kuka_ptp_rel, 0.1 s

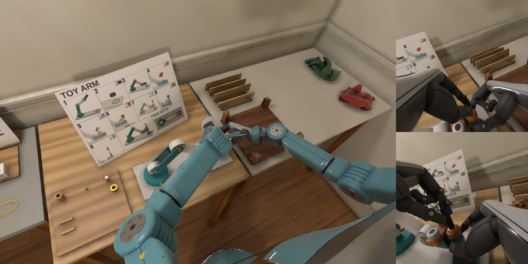R joints 22 18 -23 68 88 -36 -4, 532 -95 73, 0 87 -49, 100 -1 0, 11, tips 15 27 124, 15 63 125, 7 45 63. L joints 52 8 -71 80 18 -55 80, 531 -84 132, 3 -44 -90, -100 1 -5, 0, tips 16 -36 124, 16 -57 126, 7 -45 63. Torso joints 382. Base. Camera 181 235 771, 49 -33 -81, -47 -88 7

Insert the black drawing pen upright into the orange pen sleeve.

R: GRIP(0.0)
L: PTP_REL {A1 0.00, A2 -0.22, A3 -0.01, A4 -0.29, A5 -0.06, A6 0.07, A7 -0.01}
L: GRIP(0.0)
